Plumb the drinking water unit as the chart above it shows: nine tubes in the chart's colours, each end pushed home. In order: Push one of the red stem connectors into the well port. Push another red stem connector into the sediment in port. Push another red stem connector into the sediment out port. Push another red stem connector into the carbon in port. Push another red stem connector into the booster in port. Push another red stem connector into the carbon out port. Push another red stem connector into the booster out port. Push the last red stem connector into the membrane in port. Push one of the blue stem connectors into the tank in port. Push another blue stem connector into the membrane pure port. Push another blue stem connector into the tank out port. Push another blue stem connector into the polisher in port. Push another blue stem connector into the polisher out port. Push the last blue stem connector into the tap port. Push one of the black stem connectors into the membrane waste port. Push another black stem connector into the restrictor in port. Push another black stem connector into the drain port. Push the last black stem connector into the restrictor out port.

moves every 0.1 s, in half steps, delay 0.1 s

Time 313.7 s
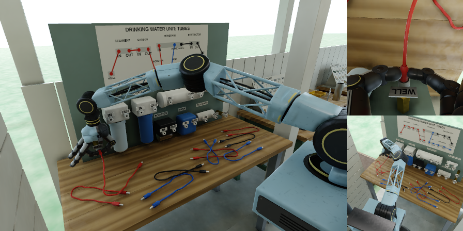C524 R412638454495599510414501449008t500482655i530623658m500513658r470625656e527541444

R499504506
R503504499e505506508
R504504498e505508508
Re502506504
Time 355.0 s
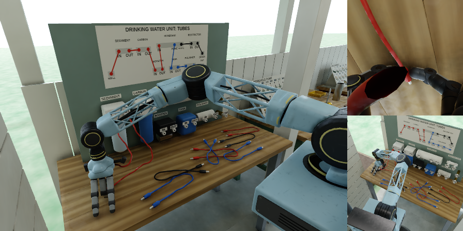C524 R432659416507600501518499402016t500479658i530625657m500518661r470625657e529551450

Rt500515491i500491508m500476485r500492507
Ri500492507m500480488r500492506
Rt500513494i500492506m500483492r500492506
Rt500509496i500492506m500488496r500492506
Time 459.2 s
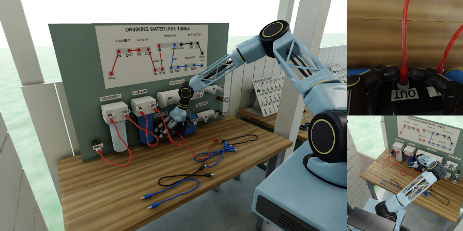C524 R506642509478597509416486448015t500479658i530625657m500518660r470624657e615513475

Rm500495500
Rt500499500m500499500
Rt500507497i500496503m500491495r500497503
Rt500514493i500493506m500482488r500493506
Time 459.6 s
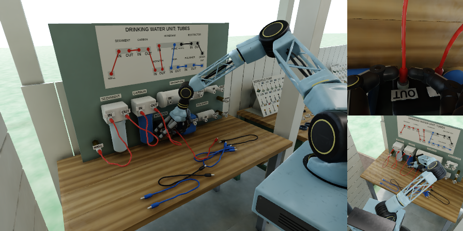C524 R506642509478597509416486448014t500477658i530625657m500515660r470624657e615513475

Rt500517490i500493506m500476483r500493506
Ri500492506m500477485r500492506
Rt500516492i500492506m500476485r500492506
Ri500492506r500492506
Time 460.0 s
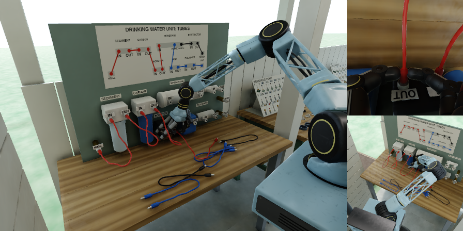C524 R506642509478597509416486448009t500481656i530616664m500513658r470616664e615513475

Ri500492505r500492505
Ri500492505r500492505
R502500501i500492505r500492505
Ri500492505r500492505
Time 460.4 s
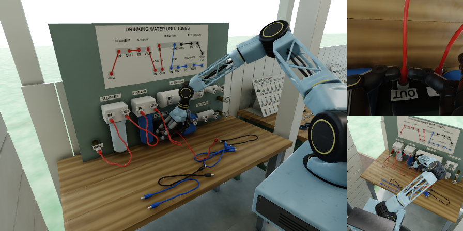C524 R506642509478597509416486447009t500481657i530606670m500513659r470612667e615513475

R503500502i500492504r500492505
hold
hold
Ri500497501r500492505
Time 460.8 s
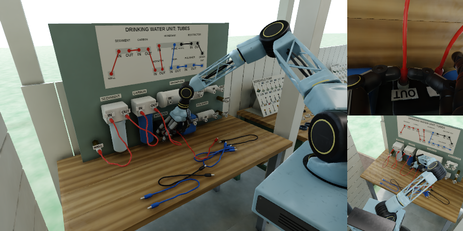C524 R506642509477597509417485447009t500481657i530596676m500513659r470610668e615513475

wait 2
Ri500514493r500512491
Ri500516491r500514489
Ri500516491r500514489
Ri500515490r500512489
R498500499i500514489r500506495
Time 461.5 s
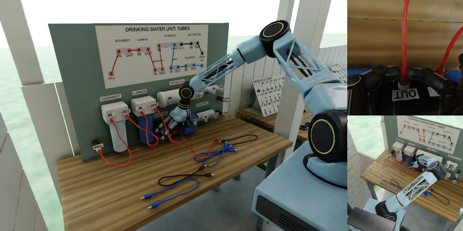C524 R507642510478597509416486447009t500481657i530610668m500513659r470622659e615513475

Ri500511491r500501499
hold
Rr500498502
hold
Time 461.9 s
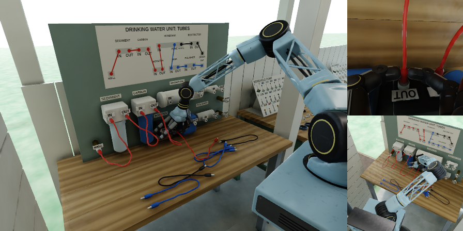C524 R506642509478597509416486448009t500481657i530623659m500513659r470627655e615513475

hold
R497498505500498500500e504510505
R495498511498498499500
R492498516
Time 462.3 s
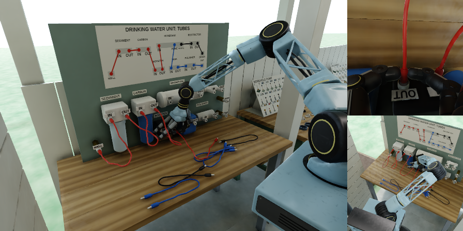C524 R506642510478597509416486447009t500481657i530625656m500513659r470627655e615513475

R490498517
R491500515
R495498511
hold
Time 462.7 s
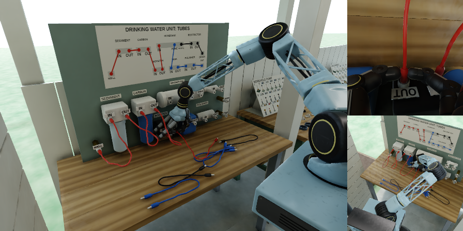C524 R506642511478597508416486447009t500481657i530625656m500513659r470627655e615515476

hold
R500498504
R504498498
hold
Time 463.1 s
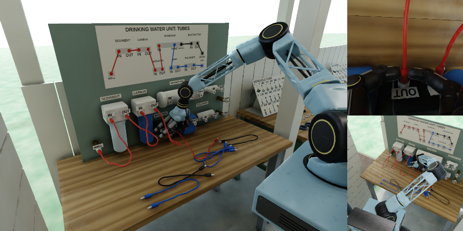C524 R506642511478597509416486447009t500481657i530625656m500513659r470627655e615515476

hold
hold
Rt500508496m500487493
R501500498t500501500m500499500
Rt500499500m500499500
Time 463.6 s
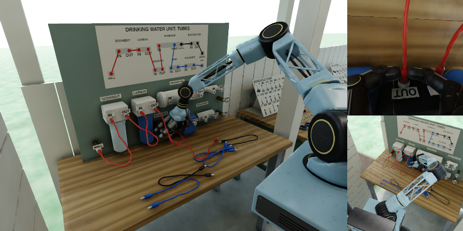C524 R506642510478597508416486447010t500481657i530625656m500514660r470627655e615514476

Rm500499500
R501500498t500499499m500499499
Rt500499499m500500499
Rt500495499m500504499
Rt500492500m500509499r500499501
Rt500494501m500509500
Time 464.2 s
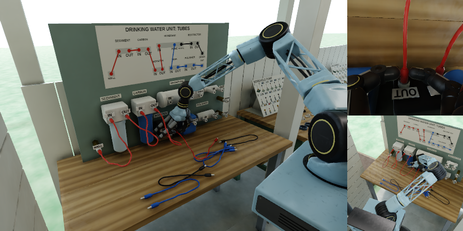C524 R506642510478597508416486447017t500477657i530625656m500518660r470626655e615514475

Rt500498501i500499500m500505501
Rt500501501m500501501r500499501
Rm500499500
Rt500501500
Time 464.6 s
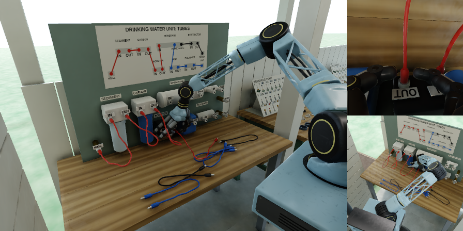C524 R506642510478597508416486447028t500473658i530624657m500524660r470626656e615514475

Ri500501500
hold
hold
R512484484
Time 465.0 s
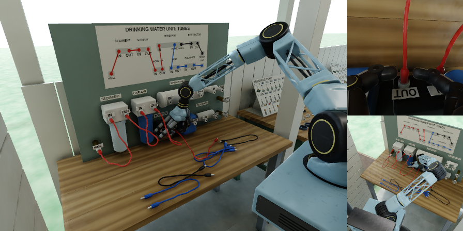C524 R506642510478597508416486447026t500474658i530625656m500524660r470625657e615514475

R529468468500502500500
R554458465501512498500e539442470
R577468474499524497500
R593486493498538496500
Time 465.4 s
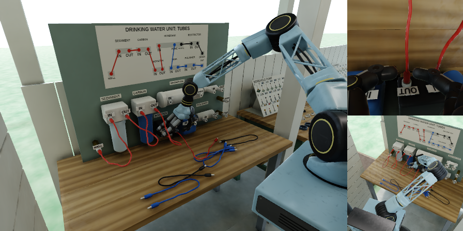C524 R514636505479597510414487452026t500474658i530625657m500524660r470625657e619507472

R603502508496548495500
R604510518497552493500e525460471
R605512519495552492500
R606512518495552492500
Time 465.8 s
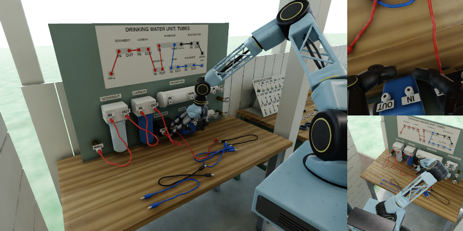C524 R534637506486598514402489483026t500474658i530625657m500524660r470625657e626496465

R607514516495554492500
R604524514495554492500e512480484
R602532513496552491500e509494494
R596540516495550490500
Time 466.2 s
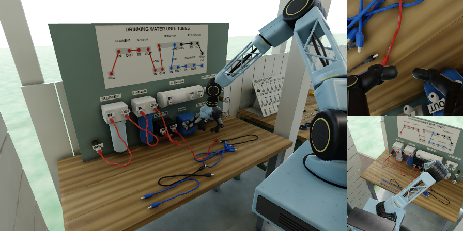C524 R556640510496599514402493521026t500474658i530625657m500524660r470625657e630490460

R581540521495546490500
R546530532495534492500
R510516541498518496500
R492506528
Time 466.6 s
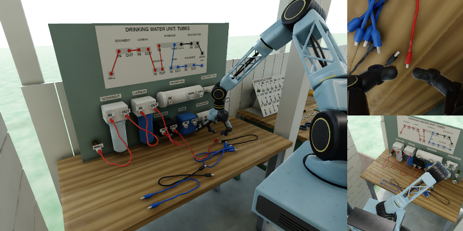C524 R570647515505599510412499548026t500474658i530625657m500524660r470625657e630493462

R495502511501502498500
hold
R498498499
R498500499500498500500
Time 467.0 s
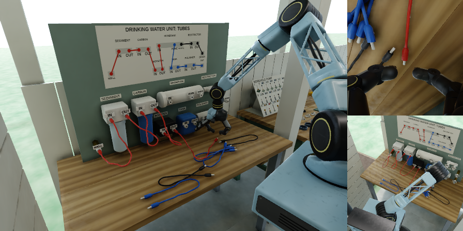C524 R569648518506599510413500549026t500474658i530625657m500524660r470625657e629495464

hold
hold
R496510495500486500500
R492520490500470500500e510514511
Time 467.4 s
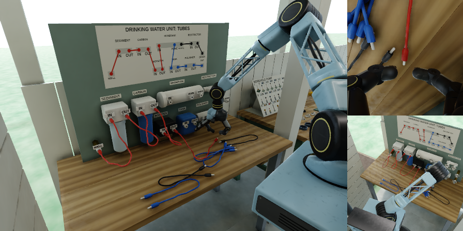C524 R569648517505599510412500548026t500474658i530625657m500524660r470625657e629495464

R489528487500460500500e513520513
R491530488500458500500e513522513
R493534489500464500500e508524514
R494540491502472501500e501524517
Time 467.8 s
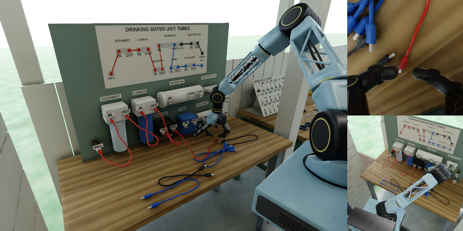C524 R567653515503599511403500523026t500474658i530625657m500524660r470625657e631499466

R497542493e495524516
R499536497500494500500
R499526497
hold
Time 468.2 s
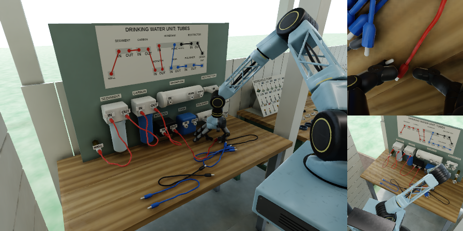C524 R566659514503599511401502513025t500475656i530625657m500524660r470625657e629503469

Rt500499503
hold
hold
R501504498t500500504
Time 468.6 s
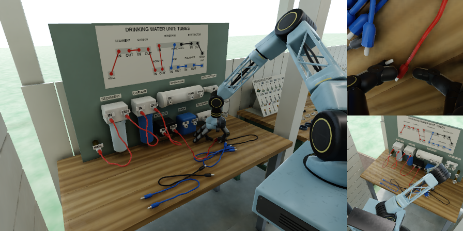C524 R566659514505599511401503512026t500475656i530625657m500524660r470625657e629503469

R500484500
R501466505t500500504
R503450511t500500501
R503450514t500500499e526478483
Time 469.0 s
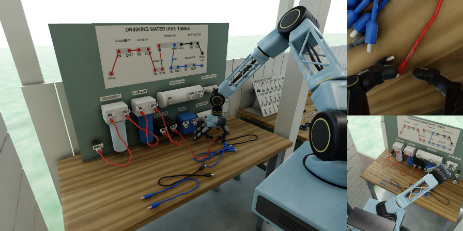C524 R566655515502599511401501513026t500474660i530625657m500524660r470625657e631501467

R503460514t500500498
R502476508
hold
hold
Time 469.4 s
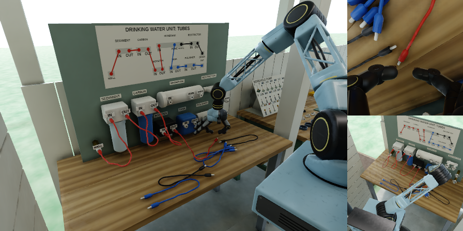C524 R567648517501599511401500513026t500475658i530625657m500524660r470625657e634497464

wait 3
R497500501
hold
R497500498
hold
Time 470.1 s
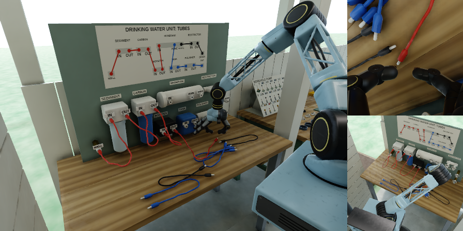C524 R566648517501599511401500513026t500474658i530625657m500524660r470625657e634497465

hold
hold
R501520494500502500500
R503538488
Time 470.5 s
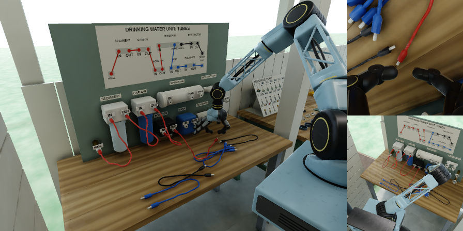C524 R566648517501599511401500513026t500474658i530625657m500524660r470625657e634498465

R501548487
R501544491e488522516
R500538496e491522515
R501532498e492520514
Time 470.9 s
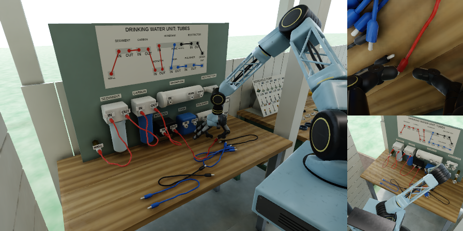C524 R566657514501599511401500514026t500474658i530625657m500524660r470625657e631502468

R500518500e496510507
Re500508504
hold
hold
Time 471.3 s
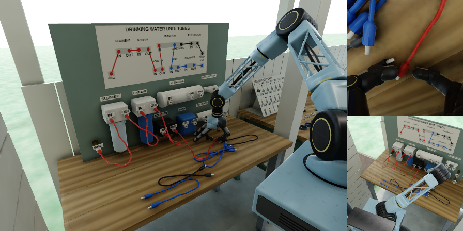C524 R567658515503599511401501514026t500475657i530625657m500524660r470625657e630503469

R498496499
R500480500t500500502
R501462505
R502452508t500500501e522476483
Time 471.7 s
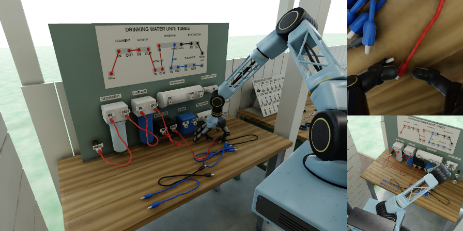C524 R566657515502599511401501514026t500474658i530625657m500524660r470625657e630502468

R502456513t500500499e521482485
R502466513t500500499e516488489
R500480507e509492494
Re504496498
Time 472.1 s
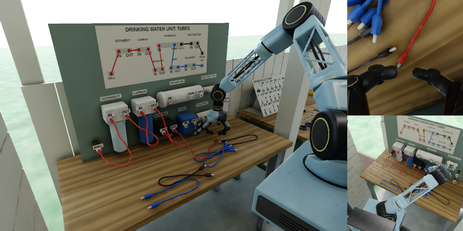C524 R567649517501599511401500514026t500475658i530625657m500524660r470625657e634498465

hold
hold
R500498500
hold
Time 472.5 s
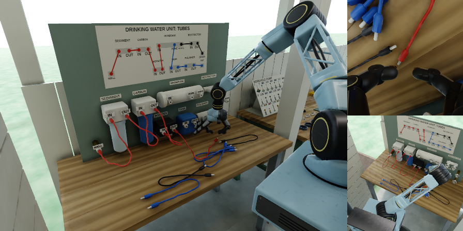C524 R567648517501599511401500514026t500475658i530625657m500524660r470625657e634497464

R500502500
R497520493
R497536486500502500500
R497546486
R499542490e486520515
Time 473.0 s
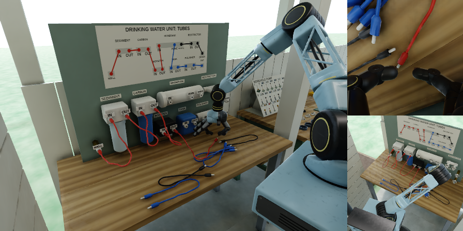C524 R566651516501599511401500514026t500475658i530625657m500524660r470625657e633499466

R499538495e491522515
R501532498e493518512
R500518500e495510509
R499514497502500501500e500506504
